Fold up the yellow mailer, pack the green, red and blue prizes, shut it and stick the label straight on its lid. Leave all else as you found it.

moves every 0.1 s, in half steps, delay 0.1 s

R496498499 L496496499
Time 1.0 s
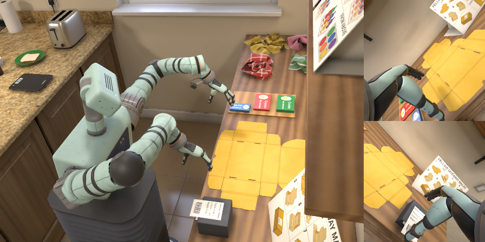C539 R486735468500600500595500469081t513490603i518589604m503590605e443668407 L516738562500600500405500531081t513510603i518411604m503411605e445721617

R496490499 L496490499e498488502
R496476499e490474506 L496476499e491462502
R494460499500500498500e483454511 L494460499500500498500e487438503
R492450498e481446512 L492448500e487428503
R494444499e481446510 L494442501e492426500
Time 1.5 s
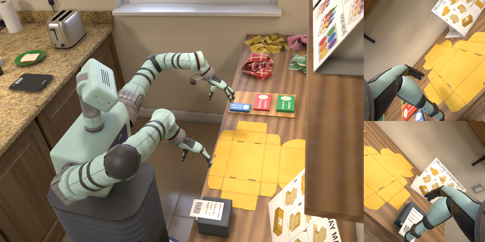C539 R486728468500600500595500469081t513490603i518589604m503590605e440662408 L516732562500600500405500531081t513510603i518411604m503411605e443713618

R498448500e486450509 L498448498e494432499
R500458498e490454510 L500456498e494436501
R500460498e490456508 L500458498e492438500
R500460498e490458508 L498458498e494440499
R498464498e492462507 L497464497e494446499
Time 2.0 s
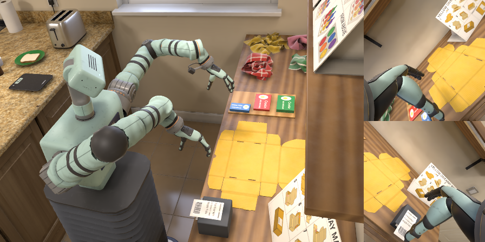C539 R486715469500600500595500469081t513490603i518589604m503590605e436647410 L516719562500600500405500531081t513510603i518411604m503411605e441694618

R497474497500500500500e498466508 L498476500e496454501
R498490498e503480507 L498488500500500500500e498472500
hold
hold
hold
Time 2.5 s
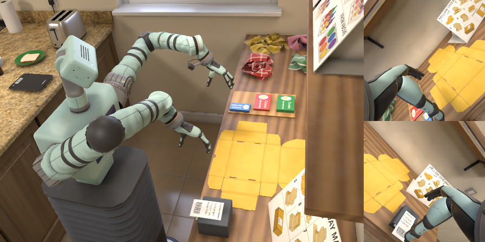C539 R486712468500600500595500469081t513490603i518589604m503590605e435640412 L516716562500600500405500531081t513510603i518411604m503411605e440684618

hold
B500501500
B502507501
B506517502
B509528502
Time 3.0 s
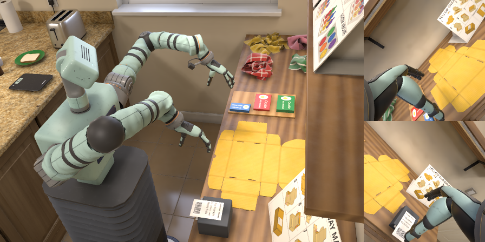C539 R487712470500600500595500469081t513490603i518589604m503590605e437640415 L517715564501600501405500531081t513510603i518411604m503411605e442685621

L508504510 B512539503
B515548504
B517554505
B518558506
B518560506
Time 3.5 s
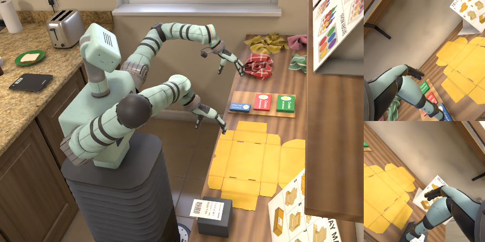C539 R503712493500600500595500470081t513490603i518589604m503590605e450641433 L532716587500600500405500530081t513510603i518411604m503411605e453685639

B518560505
B518558505
B516553505
B514545504
B512537503
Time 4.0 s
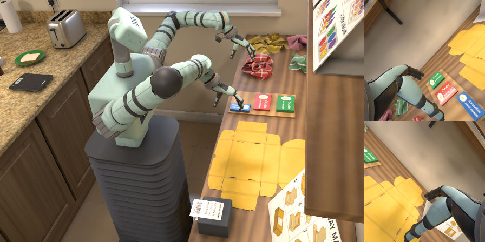C539 R522712523500600500596500472081t513490603i518589604m503590605e471640461 L549716618500600500404500528081t513510603i518411604m503411605e469685668

B508527503
B505515502
hold
hold
hold
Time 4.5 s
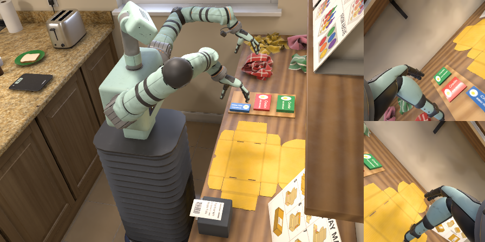C539 R528712532500600500596500473081t513490603i518589604m503590605e478640472 L554716627500600500404500527081t513510603i518411604m503411605e475684679

hold
hold
hold
hold
hold
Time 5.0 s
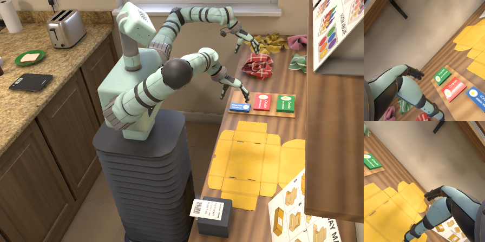C539 R528712532500600500596500473081t513490603i518589604m503590605e479640473 L554716627500600500404500527081t513510603i518411604m503411605e475685679

hold
hold
E495501
E474505
E443511
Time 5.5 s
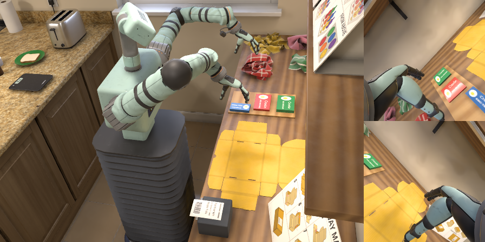C539 R527712531500600500596500473081t513490603i518589604m503590605e479640473 L554715626500600500404500527081t513510603i518411604m503411605e475685679

E414516
E401519
E409517
E437512
hold
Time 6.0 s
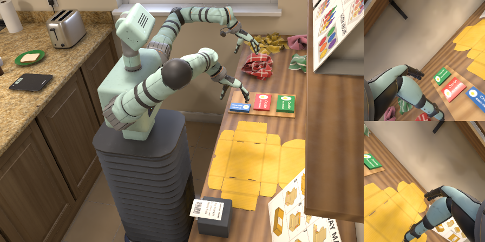C539 R528712531500600500596500473081t513490603i518589604m503590605e479640473 L554715626500600500404500527081t513510603i518411604m503411605e475685679

hold
hold
hold
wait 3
Lm500502500
Li498500500m500517498
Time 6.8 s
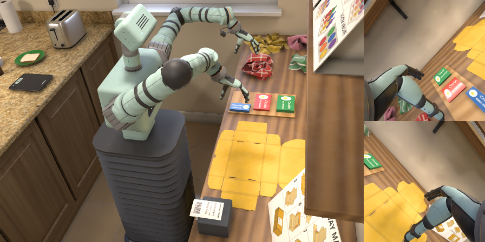C539 R528712532500600500596500473081t513490603i518589604m503590605e479640473 L554715626500600500404500527081t513510603i518411604m503411605e475685679

Li496500500m500540486
Li496500500m501548466
Li497500500m502534461
Lm502514471
Lm501503487
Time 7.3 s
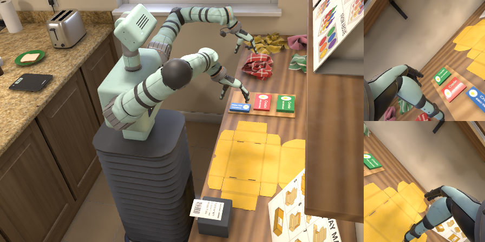C539 R528712532500600500596500473081t513490603i518589604m503590605e479640473 L554716626500600500404500527061t513510603i513411604m505462570e475685679

hold
hold
Rm500498500
Ri498500500m500483498
Ri496500500m500460486
Ri496500500m501452466
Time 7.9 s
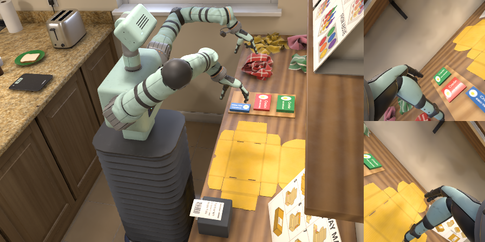C539 R528712532500600500596500473081t513490603i517589604m503579605e479640473 L554716626500600500404500527061t513511603i513411604m505464563e475685679

Ri497500500m502466461
Rm502486471
Rm501497487
hold
hold
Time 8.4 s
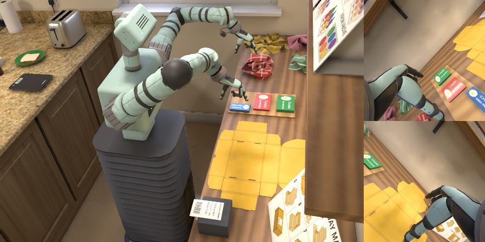C539 R528712532500600500596500473061t513489603i513589604m505537563e479640473 L554716626500600500404500527061t513511603i513411604m505464563e475685679

R496498499
R493502504505500505500
R487510514513502511500e507510496
R481516522519502516500e509514495
R475520530527504522500e514522490
R470522542537506529500e517528485
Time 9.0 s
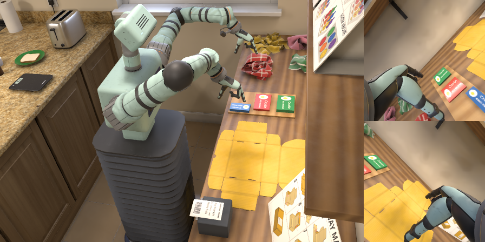C539 R525714535493599508596509472061t513489603i513589604m505537563e480642472 L554716626500600500404500527061t513511603i513411604m505464563e475685679

R463518552545508535500e518534483
R459510561552510539500e519540478
R461498569562516543500e520548476
R465480574570522549500e520552474
R475462575575528554500e521564471
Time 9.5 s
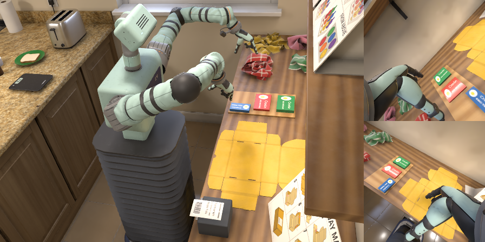C539 R515718552464578551582552477061t513489603i513589604m505537563e485652467 L554715626500600500404500527061t513511603i513411604m505464563e475685679

R493440571581536559500e519568470
R514422558584544564500e516576467
R544410538588552569500e511580466
R575408508589560573500e507584465
R605414475588568577500e503590466
